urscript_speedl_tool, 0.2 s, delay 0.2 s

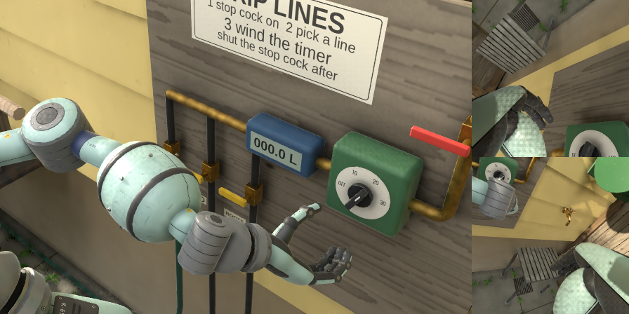R -119 514 318, 0 100 0, 99 0 10, 96, tips 15 -12 123, 21 106 124, 4 106 125, -13 107 122. L 146 585 609, 72 -8 69, -42 -84 34, 62, tips 15 -8 124, 21 -85 125, 4 -85 125, -13 -86 122. Camera 1717, 1 59 81, 100 -2 0

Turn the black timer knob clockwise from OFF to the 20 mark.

halt
